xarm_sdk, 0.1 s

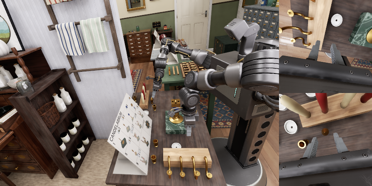R 503 -376 92, 32 -11 -94, -32 -95 0, 46. L 465 178 187, 0 0 -100, -32 -95 0, 31. Base. Camera 728 692 780, -9 -85 -51, -97 19 -15
right.set_servo_cartesian([503.5, -376.5, 91.8, -180.0, -19.8, -18.7])
right.set_gripper_position(354)
left.set_servo_cartesian([464.5, 178.1, 186.6, -179.9, -0.1, -18.6])
left.set_gripper_position(239)
base.move(0.0, 0.0, 0.0)

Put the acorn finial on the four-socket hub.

right.set_servo_cartesian([507.6, -376.6, 80.6, -180.0, -19.8, -18.6])
left.set_servo_cartesian([464.4, 178.2, 186.7, -179.9, -0.1, -18.6])
